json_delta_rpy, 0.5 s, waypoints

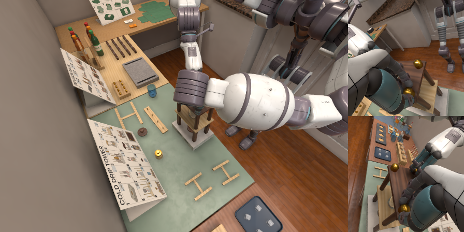R 673 -108 327, 0 0 -100, 55 84 0, 15, tips 22 39 153, 34 75 154, 9 75 153. L 760 29 330, 0 -1 -100, 76 65 0, 12, tips 24 -42 153, 35 -77 155, 8 -71 153. Base. Camera 1063 317 861, -31 -49 -82, -81 58 -4

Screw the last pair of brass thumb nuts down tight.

{"right": {"position": {"x": 1.0, "y": 1.7, "z": -0.7}, "rotation": {"roll": 0.0, "pitch": -0.3, "yaw": -30.6}, "grip": 0.00, "thumb": {"thumb_x": 3.2, "thumb_y": 30.9, "thumb_z": -11.2}, "index": {"index_x": -3.2, "index_y": -14.8, "index_z": -4.8}, "middle": {"middle_x": -1.0, "middle_y": -14.0, "middle_z": -5.8}}, "left": {"position": {"x": -1.0, "y": 0.5, "z": -3.0}, "rotation": {"roll": 0.1, "pitch": 0.1, "yaw": -0.3}, "grip": 0.00, "thumb": {"thumb_x": -6.0, "thumb_y": -25.0, "thumb_z": -10.0}, "index": {"index_x": -3.0, "index_y": 14.0, "index_z": -5.0}, "middle": {"middle_x": 1.0, "middle_y": 6.0, "middle_z": -3.0}}}
